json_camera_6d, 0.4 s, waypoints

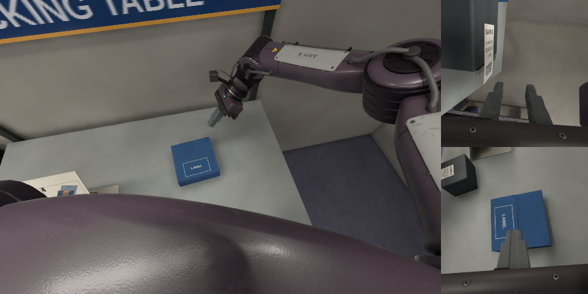R -29 -82 659, -56 63 54, -26 -75 61, 0. L -281 340 551, 91 -32 27, 8 -50 -86, 30. Base. Head 12 62. Camera 772, 0 -47 -88
{"right": {"position": [-0.029, -0.082, 0.659], "rotation": [-0.788, -0.196, -0.584, -0.264, -0.749, 0.607], "gripper": 0.000}, "left": {"position": [-0.281, 0.340, 0.551], "rotation": [-0.408, -0.807, 0.428, 0.079, -0.498, -0.863], "gripper": 0.030}, "base": [0.000, 0.000, 0.000], "head": [0.201, 1.082]}

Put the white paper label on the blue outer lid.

{"right": {"position": [-0.030, -0.083, 0.659], "rotation": [-0.788, -0.195, -0.584, -0.264, -0.750, 0.607], "gripper": 0.000}, "left": {"position": [-0.273, 0.355, 0.589], "rotation": [-0.407, -0.805, 0.431, 0.087, -0.504, -0.859], "gripper": 0.030}, "base": [0.000, 0.000, 0.000], "head": [0.201, 1.082]}
